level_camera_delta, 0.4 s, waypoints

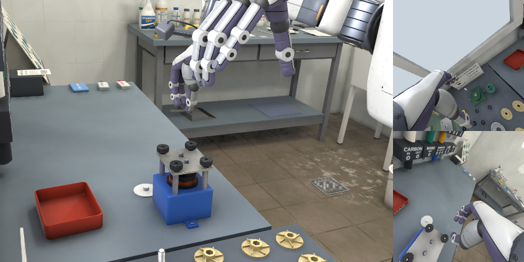R -7 282 832, 0 100 0, -44 0 90, 27, tips 15 26 123, 24 67 125, 6 68 124, -10 40 65, -22 39 59. L 64 114 476, 0 100 0, 92 0 40, 96, tips 15 12 123, 21 -106 124, 4 -106 125, -13 -107 122, -28 -104 102. Base. Camera 505, 2 38 92, 100 -6 0

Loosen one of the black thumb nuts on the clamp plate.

R517527491500534500504t500498501i500503501m500502501r500501501l501500500 L500501500 B500500500
